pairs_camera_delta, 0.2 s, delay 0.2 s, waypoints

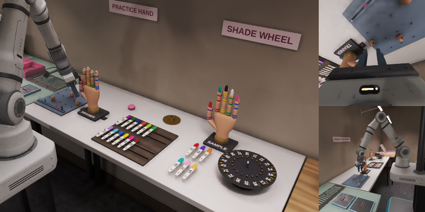R -410 -63 1484, 22 79 57, -41 -46 79, 27. Base. Camera 1558, 4 -87 -49

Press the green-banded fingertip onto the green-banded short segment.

position x=+0 y=+14 z=+7 rotation rx=+0.2 ry=+0.0 rz=+0.1 | base forward=+0 left=+0 turn_left=+0.0
